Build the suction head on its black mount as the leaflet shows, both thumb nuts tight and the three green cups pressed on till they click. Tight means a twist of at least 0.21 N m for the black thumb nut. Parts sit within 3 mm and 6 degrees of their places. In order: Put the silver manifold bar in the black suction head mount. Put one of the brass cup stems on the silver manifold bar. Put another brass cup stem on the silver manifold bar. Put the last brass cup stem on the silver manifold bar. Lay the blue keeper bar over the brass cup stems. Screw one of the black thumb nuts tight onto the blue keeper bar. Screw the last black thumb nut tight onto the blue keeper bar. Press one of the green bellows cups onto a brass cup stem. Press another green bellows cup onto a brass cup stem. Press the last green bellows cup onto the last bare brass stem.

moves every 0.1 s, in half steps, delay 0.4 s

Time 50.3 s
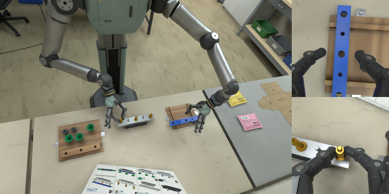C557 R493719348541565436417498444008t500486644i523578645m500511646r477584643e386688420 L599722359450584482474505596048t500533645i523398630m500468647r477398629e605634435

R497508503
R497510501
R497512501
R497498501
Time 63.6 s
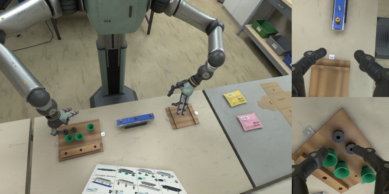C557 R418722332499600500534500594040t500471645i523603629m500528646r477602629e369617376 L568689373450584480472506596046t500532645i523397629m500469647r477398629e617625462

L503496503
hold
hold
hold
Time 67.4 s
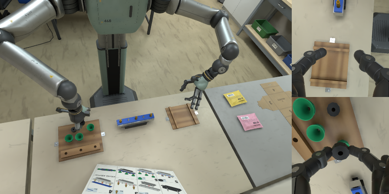C557 R447714339499600500495500600023t500479644i523583644m500519646r477578645e388613366 L580684377450584481472505596046t500532645i523397629m500469647r477398629e619620466

R599486525498462499500i500497501e598478489
R600486527499462497500
R598490529501462498500
R597486524500464500500i500497501
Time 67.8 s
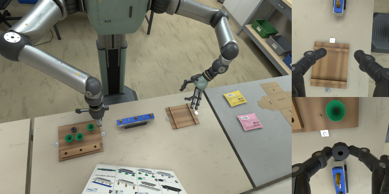C557 R470712344499600500467499594023t500479644i523583643m500519646r477578645e408609361 L580684377450584481472505596046t500532645i523397629m500469647r477398629e619619466

R601486525500462500500
R600490527501462498500
R599494527499464497500
R593504525498468499500
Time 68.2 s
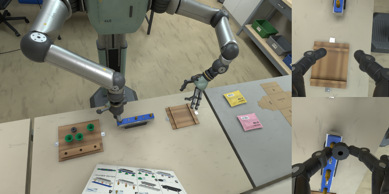C557 R492709349499600500441499581023t500479644i523580644m500519646r477578645e428607361 L580684377450584481472505596046t500532645i523397629m500469647r477398629e619619466

R585512523500474500500
R565514518501480498500
R539512510499488497500
R515506505
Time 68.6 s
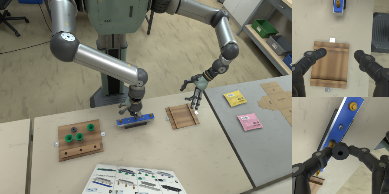C557 R515708354499600500421499562023t500479644i523578645m500519646r477578645e450607366 L580684377450584481472505596046t500532645i523397629m500469647r477398629e619619466

hold
R497498503
R497498503500500500500
hold
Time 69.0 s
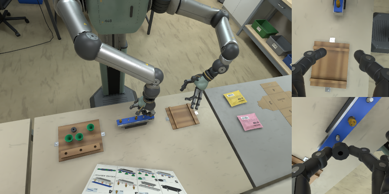C557 R528711357499600500414499551023t500479644i523578645m500519646r477578645e461609371 L580684377450584481472505596046t500532645i523397629m500469647r477398629e619619466

hold
hold
R496498501
R494498500
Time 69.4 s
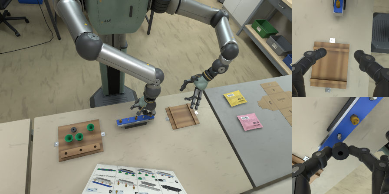C557 R528711358499600500414499551023t500479644i523578645m500519646r477578645e461609371 L580684377450584481472505596046t500532645i523397629m500469647r477398629e619619466

hold
hold
hold
R497506497
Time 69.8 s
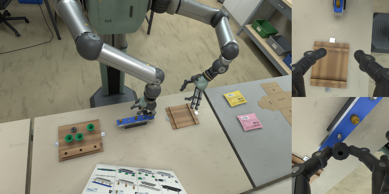C557 R528711358499600500414499551023t500479644i523578645m500519646r477578645e461609371 L580684377450584481472505596046t500532645i523397629m500469647r477398629e619619466

R495516494502500501500
R495520494
R495518496
R496516499
R497512501
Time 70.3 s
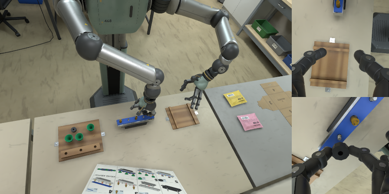C557 R527712357499600500414499551023t500479644i523578645m500519646r477578645e461611371 L580684377450584481472505596046t500532645i523397629m500469647r477398629e619619466

R497506503
hold
hold
hold
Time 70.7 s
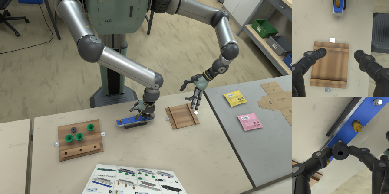C557 R527716356499600501414498551023t500479644i523578645m500519646r477578645e462613371 L580684377450584481472505596046t500532645i523397629m500469647r477398629e619619466

R497500501
R497504501
R497508503
R497510503
R497510501
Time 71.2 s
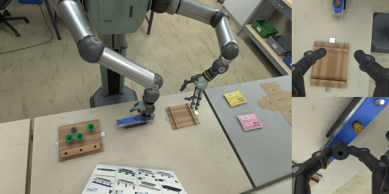C557 R527717356499600501414499551023t500479644i523578645m500519646r477578645e462613371 L580684377450584481472505596046t500532645i523397629m500469647r477398629e619619466

R497510501
R497510501
R497510501
R496510501
